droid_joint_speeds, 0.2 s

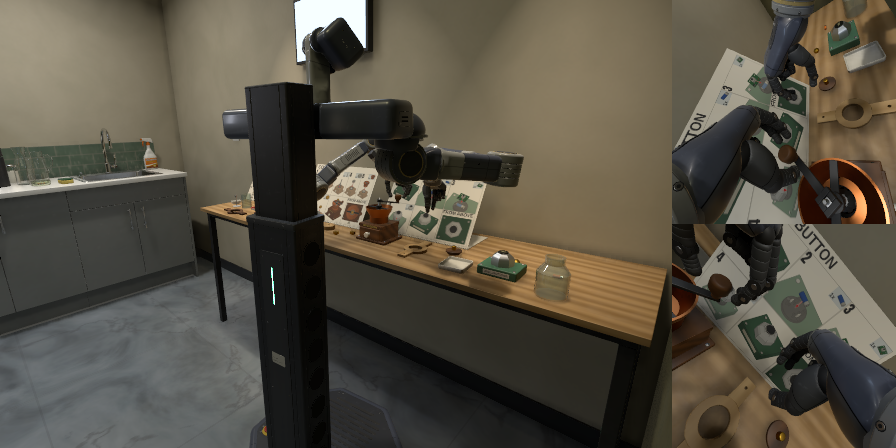R joints 35 84 -88 93 55 -68 54, 568 -99 153, 0 1 -100, 99 16 0, 36, tips 15 21 124, 23 72 126, 6 72 125, -10 40 66, -21 39 60. L joints 14 66 -38 64 66 -89 -39, 590 47 189, -1 -3 -100, -33 94 -2, 41, tips 15 -19 124, 24 -75 125, 7 -75 125, -10 -40 62, -22 -40 56. Torso joints 539. Base. Camera -741 -614 473, 78 57 -27, 59 -81 -3

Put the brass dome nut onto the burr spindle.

[0.10, -0.02, -0.01, 0.02, 0.05, 0.05, -0.15, 0.62, 0.000, 0.000, 0.000, 0.000, 0.000, 0.000, 0.000, 0.000, 0.000, 0.000, 0.000, 0.000, 0.000, 0.000, 0.000, 0.00, 0.05, 0.02, 0.00, 0.02, -0.04, 0.02, 0.57, 0.000, 0.000, 0.000, 0.000, 0.000, 0.000, 0.000, 0.000, 0.000, 0.000, 0.000, 0.000, -0.003, -0.001, 0.005, 0.000, 0.000, 0.000, 0.00]
